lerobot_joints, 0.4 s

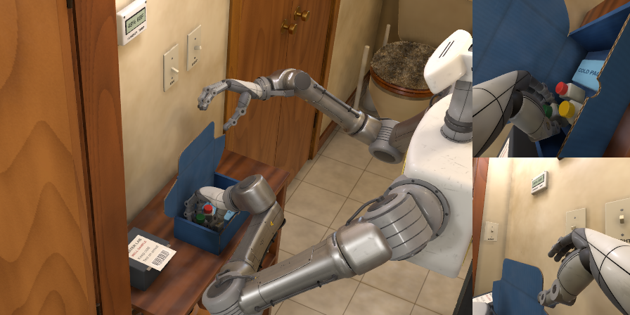R joints 24 30 -6 109 82 -45 -1, 676 -133 269, 19 83 -53, 70 26 66, 68, tips 12 9 134, 25 93 135, 7 93 135, -12 93 131. L joints 43 30 -74 107 -2 -80 60, 616 45 53, 29 25 -93, -90 39 -17, 26, tips 15 -30 133, 25 -72 135, 6 -73 135, -11 -68 131. Torso joints 784. Base. Camera -70 1306 1426, 33 -71 -62, -88 -46 5
{"right_j1.pos": 24.2, "right_j2.pos": 30.0, "right_j3.pos": -6.5, "right_j4.pos": 109.5, "right_j5.pos": 81.9, "right_j6.pos": -45.0, "right_j7.pos": -1.2, "right_grip.pos": 66, "right_thumb_x.pos": 11.7, "right_thumb_y.pos": 8.7, "right_thumb_z.pos": 134.1, "right_index_x.pos": 24.6, "right_index_y.pos": 93.1, "right_index_z.pos": 135.3, "right_middle_x.pos": 6.8, "right_middle_y.pos": 92.8, "right_middle_z.pos": 135.3, "right_ring_x.pos": -11.7, "right_ring_y.pos": 93.3, "right_ring_z.pos": 130.9, "left_j1.pos": 43.4, "left_j2.pos": 30.2, "left_j3.pos": -73.8, "left_j4.pos": 107.5, "left_j5.pos": -1.6, "left_j6.pos": -80.2, "left_j7.pos": 59.6, "left_grip.pos": 25, "left_thumb_x.pos": 15.3, "left_thumb_y.pos": -30.2, "left_thumb_z.pos": 133.5, "left_index_x.pos": 24.6, "left_index_y.pos": -71.9, "left_index_z.pos": 134.9, "left_middle_x.pos": 6.3, "left_middle_y.pos": -73.3, "left_middle_z.pos": 135.0, "left_ring_x.pos": -11.0, "left_ring_y.pos": -67.7, "left_ring_z.pos": 131.4, "t1.pos": 784.0, "forward.pos": 0.0, "left.pos": 0.0, "turn_left.pos": 0.0}

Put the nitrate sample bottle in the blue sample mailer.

{"right_j1.pos": 24.2, "right_j2.pos": 30.0, "right_j3.pos": -6.5, "right_j4.pos": 109.4, "right_j5.pos": 81.9, "right_j6.pos": -45.0, "right_j7.pos": -1.3, "right_grip.pos": 66, "right_thumb_x.pos": 11.6, "right_thumb_y.pos": 9.1, "right_thumb_z.pos": 134.0, "right_index_x.pos": 24.5, "right_index_y.pos": 93.1, "right_index_z.pos": 135.4, "right_middle_x.pos": 6.8, "right_middle_y.pos": 92.9, "right_middle_z.pos": 135.3, "right_ring_x.pos": -11.6, "right_ring_y.pos": 92.8, "right_ring_z.pos": 130.9, "left_j1.pos": 43.3, "left_j2.pos": 30.3, "left_j3.pos": -74.9, "left_j4.pos": 106.5, "left_j5.pos": -2.2, "left_j6.pos": -79.0, "left_j7.pos": 60.7, "left_grip.pos": 11, "left_thumb_x.pos": 14.3, "left_thumb_y.pos": -40.2, "left_thumb_z.pos": 131.1, "left_index_x.pos": 24.0, "left_index_y.pos": -66.4, "left_index_z.pos": 133.4, "left_middle_x.pos": 6.3, "left_middle_y.pos": -70.0, "left_middle_z.pos": 134.1, "left_ring_x.pos": -11.0, "left_ring_y.pos": -67.9, "left_ring_z.pos": 131.5, "t1.pos": 784.5, "forward.pos": 0.1, "left.pos": -0.1, "turn_left.pos": 0.0}
